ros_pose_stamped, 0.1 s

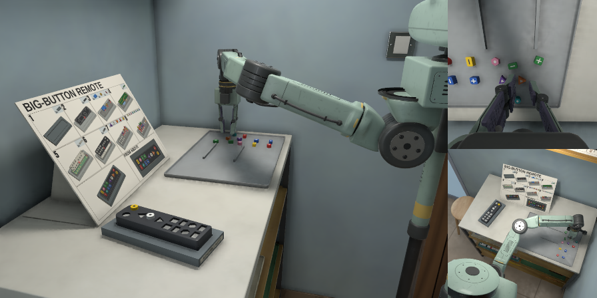R 718 -371 49, -1 0 -100, 100 -3 -1, 25. Camera 444 846 419, 22 -92 -34, -97 -23 0
pose: {position: {x: 0.7180, y: -0.3712, z: 0.0495}, orientation: {x: -0.719, y: -0.695, z: 0.001, w: 0.004}}
gripper: {position: 0.0255}

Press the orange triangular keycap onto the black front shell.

pose: {position: {x: 0.7180, y: -0.3712, z: 0.0395}, orientation: {x: -0.713, y: -0.701, z: 0.001, w: 0.004}}
